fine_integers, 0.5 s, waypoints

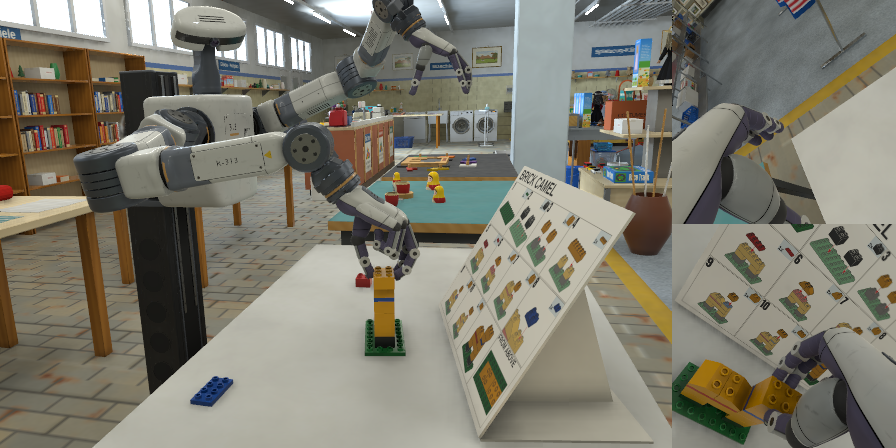R 577 -490 130, 0 0 -100, 98 17 0, 26, tips 14 27 124, 23 68 125, 6 68 125, -10 43 56, -22 42 51. L 629 -10 409, 0 0 -100, -100 0 0, 96, tips 15 12 123, 21 -106 124, 4 -106 125, -13 -107 122, -28 -104 102. Base. Camera 715 -1287 383, -25 94 -22, 97 25 -4
57705,-49047,13003,20153,24027,-9,2631,1438,2663,12397,2315,6780,12497,573,6809,12470,-1046,4293,5563,-2198,4170,5096,62865,-1025,40886,-22220,22208,-14,9600,1510,1198,12309,2108,-10566,12423,400,-10620,12530,-1252,-10689,12155,-2813,-10438,10221,0,0,0

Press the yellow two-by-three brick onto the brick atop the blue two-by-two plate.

57681,-49047,14043,20175,24044,-53,4682,1523,1572,12400,2315,7702,12497,569,7632,12473,-1046,4193,5963,-2098,3870,5396,62947,-1068,40849,-22221,22211,0,9600,1510,1198,12309,2108,-10566,12423,400,-10620,12530,-1252,-10689,12155,-2813,-10438,10221,1,-5,-3
